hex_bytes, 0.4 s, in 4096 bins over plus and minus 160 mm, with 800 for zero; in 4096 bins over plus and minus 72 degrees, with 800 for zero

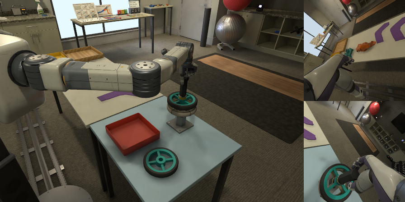R 172 459 929, 1 100 0, 43 0 90, 42, tips 15 18 125, 24 75 125, 6 76 125, -10 39 64, -22 39 58. L -868 368 1179, 0 100 0, -40 0 -92, 96, tips 15 12 123, 21 -106 124, 4 -106 125, -13 -107 122, -28 -104 102. Base. Camera 765, 0 54 84, 100 0 0

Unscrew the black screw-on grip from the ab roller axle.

7FF800805803802C2E8EF8008008008008008008008008008018038127FD7FC811800800800800800800000800800800800800800800800800800800800800800800800800800
